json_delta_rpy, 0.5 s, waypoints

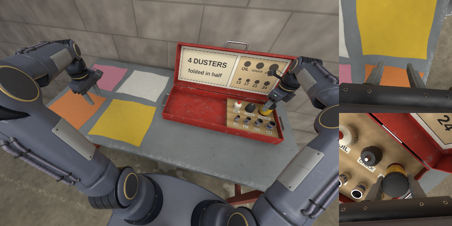R 605 -332 84, 0 0 -100, 72 -69 0, 51. L 362 485 142, 0 0 -100, -100 -2 0, 49. Base. Camera 45 22 591, 59 18 -79, 29 -96 0

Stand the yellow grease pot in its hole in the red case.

{"right": {"position": {"x": 1.8, "y": 0.5, "z": -9.8}, "rotation": {"roll": 0.0, "pitch": 0.1, "yaw": 0.0}, "grip": 0.42}, "left": {"position": {"x": 0.0, "y": 0.1, "z": 0.0}, "rotation": {"roll": -0.1, "pitch": 0.0, "yaw": 0.1}}}
